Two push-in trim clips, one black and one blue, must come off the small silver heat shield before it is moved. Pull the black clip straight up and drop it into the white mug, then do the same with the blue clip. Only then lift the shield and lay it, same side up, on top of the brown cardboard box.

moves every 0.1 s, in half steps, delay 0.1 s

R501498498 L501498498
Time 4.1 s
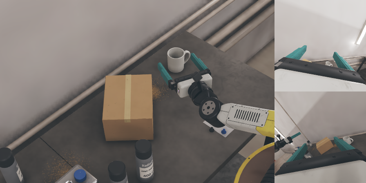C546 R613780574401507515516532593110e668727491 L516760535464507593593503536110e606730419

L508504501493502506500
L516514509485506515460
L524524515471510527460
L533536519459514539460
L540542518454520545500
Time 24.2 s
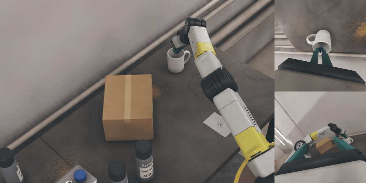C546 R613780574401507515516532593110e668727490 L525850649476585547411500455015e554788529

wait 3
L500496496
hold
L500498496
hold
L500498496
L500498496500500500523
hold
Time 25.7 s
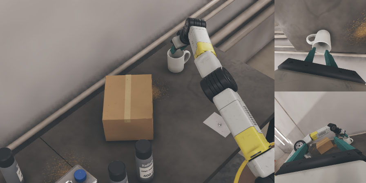C546 R613780574401507515516532593110e668727490 L525850648476585547411500454038e554788529

L510494472498502499500e481476479
L520490450496504498500e473452462
L532490427495506498500e472428444
L539490410495506498500e476422435
L540496404493506497500
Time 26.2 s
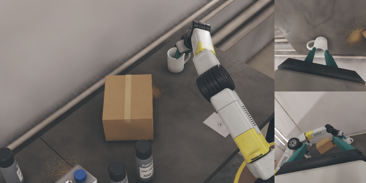C546 R613780574401507515516532593110e668727490 L530848636479587545409500458038e549776520

L541504402493506497500
L540512404493506497500
L539518406493508497500
L539524406493506497500
L540528408493506497500e500466454
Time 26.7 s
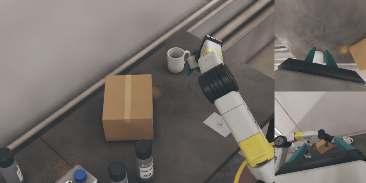C546 R613780574401507515516532593110e668727491 L542851610483589541407499464038e547757502

L538530408493506497500e499470458
L538532408495506498500e506470461
L539532410495506498500
L539530410493506497500
L538530409493504497500
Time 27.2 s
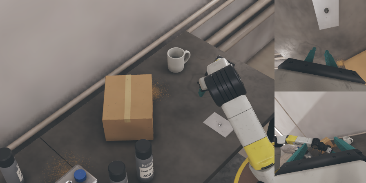C546 R613780574401507515516532593110e668727491 L553860585487592538405499469038e550747490

L538530409495504498500
L539530412495506498500
L534524423495506498500
L523518442
L514510467496502498500
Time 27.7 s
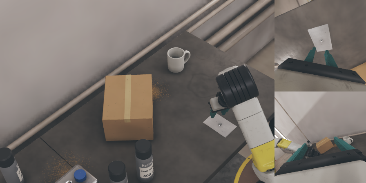C546 R613780574401507515516532593110e668727491 L563868562490593534404500473038e557739481

L506504485
hold
L501500498
hold
L501506498e493506506
L503516499e494508515
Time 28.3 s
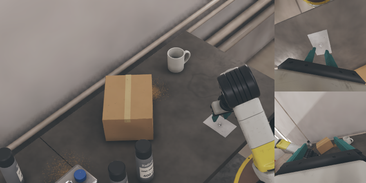C546 R613780574401507515516532593110e668727491 L564869560491594533403500474038e558739480

L503522499e499510522
L500524500e500510524
L500522500e501510522
L501518498e501508518
L501510498e501504512
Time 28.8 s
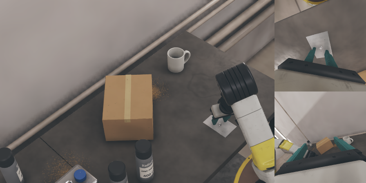C546 R613780574401507515516532593110e668727491 L564875560491594533403500474038e557741486

L501504498e499502506
Le498502504
hold
L501502498500500500462
hold
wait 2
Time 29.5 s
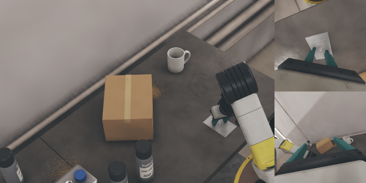C546 R613780574401507515516532593110e668727491 L564876560491594533403500474038e558741487

hold
hold
L499500497
L499492497
L501478498
L501462498
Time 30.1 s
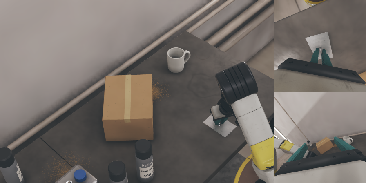C546 R613780574401507515516532593110e668727491 L564876560491594533403500474014e557741486

L499454497
L502460496
L502472496
L501484498
hold
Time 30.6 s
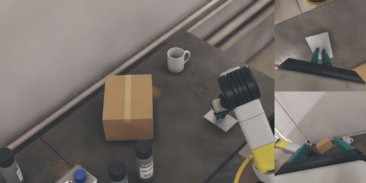C546 R613780574401507515516532593110e668727491 L564866560491594533403500474014e558738478

hold
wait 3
L500500500
hold
hold
hold
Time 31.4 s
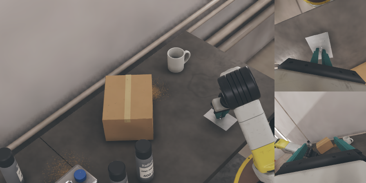C546 R613780574401507515516532593110e668727491 L564865560491594533403500474014e557738478

L483488499500498500500
L462476503500494500500
L440462508500490500500
L421450511502488501500
L412444512502486501500
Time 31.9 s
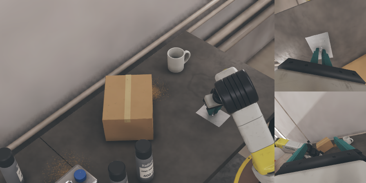C546 R613780574401507515516532593110e668727491 L554859562489594532405500469014e555738474

L410442511500486500500
L409442513500486500500
L409444513500486500500e473510486
L409446513499486502500e473512492
L407448512501486503500
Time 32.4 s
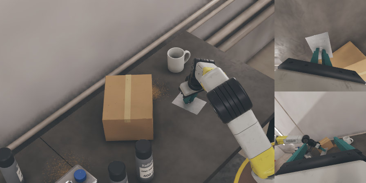C546 R613780574401507515516532593110e668727491 L528843566486594530410500456014e549739467

L405456513502484501500
L400466513500484500500
L398480514500484500500
L396490513501484503500
L395496515501484503500
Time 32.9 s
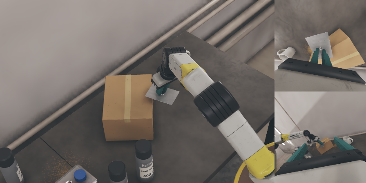C546 R613780574401507515516532593110e668727491 L500835569482594528418501443014e541744469

L395498515501482503500
L396502513501482503500e455552537
L402506514502484501500
L422518509502488501500
L452528505501492503500
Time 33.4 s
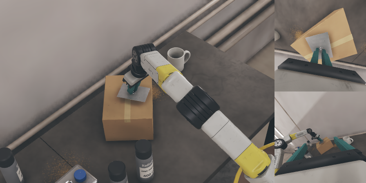C546 R613780574401507515516532593110e668727490 L472836574477594525428501431014e529757478

L478526501
L496516500
L501506498500500500500
hold
hold
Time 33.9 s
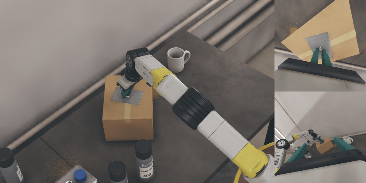C546 R613780574401507515516532593110e668727490 L467841574476594524429500429014e526762481

hold
hold
L503498499
hold
L503498499
hold
hold
L501498498500500500526
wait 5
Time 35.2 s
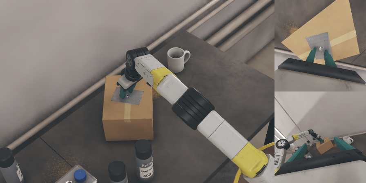C546 R613780574401507515516532593110e668727491 L467841574476594524429500429040e526762482

L503496497
L507482494
L512464488
L522444475
L533430464
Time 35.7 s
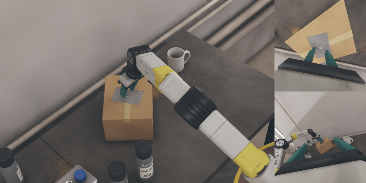C546 R613780574401507515516532593110e668727491 L469836573476594524429500429040e527760480

L543428456
L549438454
L539454460
L525470472
L513484486
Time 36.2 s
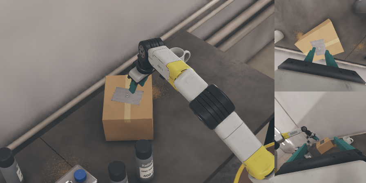C546 R613780574401507515516532593110e668727491 L480820562475594524429500429040e538746469

hold
hold
hold
hold
hold
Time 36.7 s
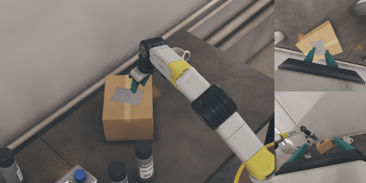C546 R613780574401507515516532593110e668727491 L480818561476594524429500429040e539745467

hold
hold
hold
hold
hold
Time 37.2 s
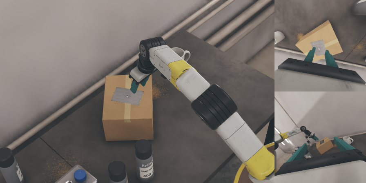C546 R613780574401507515516532593110e668727491 L480818561476594524429500429040e539745467

done
